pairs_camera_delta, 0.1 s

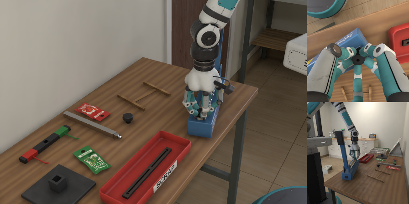R 147 25 1137, 3 84 55, -97 -11 22, 22, tips 0 -19 146, 17 -6 146, 11 16 145, -11 15 146, -17 -6 145. Base. Camera 731, -3 -84 -54

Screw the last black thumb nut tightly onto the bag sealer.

position x=-1 y=-1 z=-1 rotation rx=+0.4 ry=+21.5 rz=+14.7 grip=-15 thumb thumb_x=+0 thumb_y=+7 thumb_z=-4 index index_x=-10 index_y=+4 index_z=-5 middle middle_x=-5 middle_y=-8 middle_z=-5 ring ring_x=+6 ring_y=-9 ring_z=-6 little little_x=+7 little_y=+3 little_z=-4 | base forward=+0 left=+0 turn_left=+0.0
